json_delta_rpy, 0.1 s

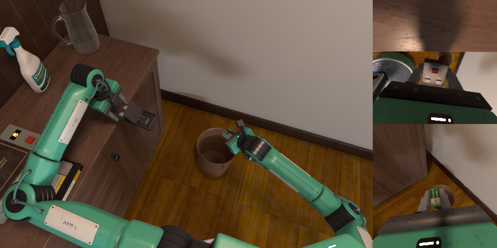R 616 209 657, 50 58 -65, 84 -51 19, 25. L 464 602 849, 18 -19 -96, 98 -9 20, 59. Camera 33 201 1639, 49 16 -85, 33 -94 1

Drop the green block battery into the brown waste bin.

{"right": {"position": {"x": 10.4, "y": 2.0, "z": -19.4}, "rotation": {"roll": 0.6, "pitch": 0.7, "yaw": -1.1}, "grip": 0.00}, "left": {"position": {"x": -6.4, "y": 22.8, "z": -0.5}, "rotation": {"roll": 1.3, "pitch": 1.3, "yaw": 0.6}, "grip": 0.45}}
